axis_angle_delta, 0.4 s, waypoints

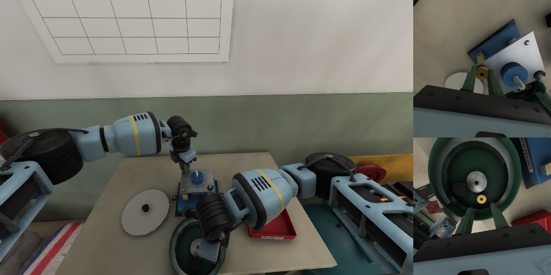R 261 -28 90, 1 -1 -100, 94 -33 1, 39. L 518 74 158, 0 0 -100, -73 -69 0, 25. Base. Camera 118 -4 624, 80 -4 -60, -4 -100 0

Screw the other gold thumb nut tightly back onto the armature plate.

right position: 0.0 0.0 0.0; rotation: -0.53 0.85 0.04 0.2
left position: 0.0 0.0 0.1; rotation: -0.02 -0.94 0.35 0.5; gripper: 4.0
base: 0.0 0.0 0.0
